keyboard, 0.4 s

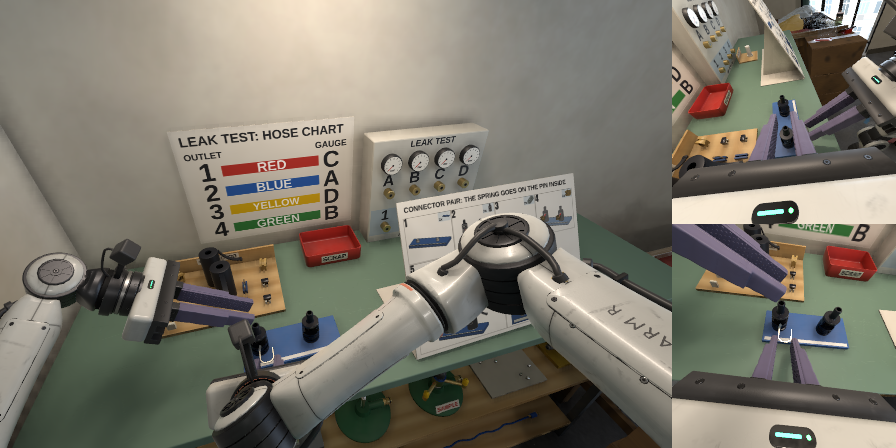R -119 508 310, -17 71 69, 97 1 23, 24. L -157 429 360, 82 52 23, 27 0 -96, 24. Base. Camera 553, 0 56 83, 100 0 0

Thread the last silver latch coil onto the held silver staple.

R> x10 L> d8 f12 w2
